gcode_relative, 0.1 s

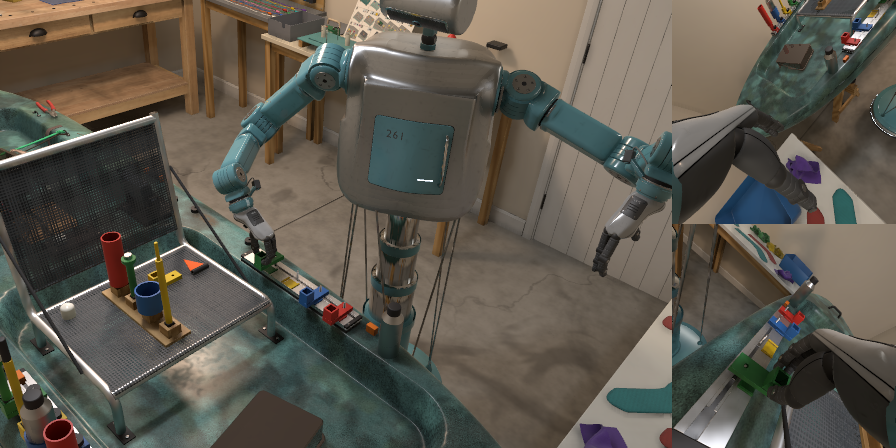R 290 -335 59, -2 2 -100, 54 84 1, 22, tips 15 27 124, 24 63 126, 6 65 125. L 431 460 354, -23 20 -95, -73 61 31, 96, tips 15 12 123, 21 -106 124, 4 -106 125. Base. Camera 1565 93 1066, -82 -15 -55, -22 97 6

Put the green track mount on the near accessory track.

T1 G91 G1 X-0.3 Y-0.3 Z-3.6 A0.0 B0.0 C0.0 S7.1
